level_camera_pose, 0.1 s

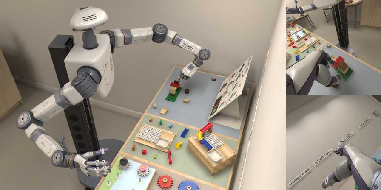R -180 878 665, 97 -9 21, 16 -39 -91, 96, tips 15 -12 123, 21 106 124, 4 106 125, -13 107 122, -28 104 102. L 222 1090 1456, -22 94 26, 77 0 64, 27, tips 15 -18 124, 15 -76 125, 6 -44 74, -10 -40 66, -21 -39 60. Base. Camera 1206, -3 64 76, 100 4 0
R455720416597491521516461409096t500500500i500500500m500500500r500500500l500500500 L555773614478594526577500564027t500500500i500500500m500500500r500500500l500500500 B500500500

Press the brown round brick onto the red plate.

L557773613474594522565500576027
